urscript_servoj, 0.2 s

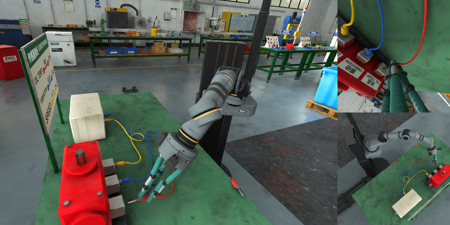R joints -10 36 61 48 -41 55 125, 739 -340 65, 26 -49 -83, -39 73 -56, 18. Torso joints 661. Base. Camera 1120 -276 539, -89 -3 -45, -6 100 6
servoj([-0.1732, 0.6298, 1.0571, 0.8300, -0.7233, 0.9537, 2.1903])
rq_move(220)
set_torso([0.661])
set_base([0.000, 0.000, 0.0000])

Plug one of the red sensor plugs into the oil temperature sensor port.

rq_move(255)
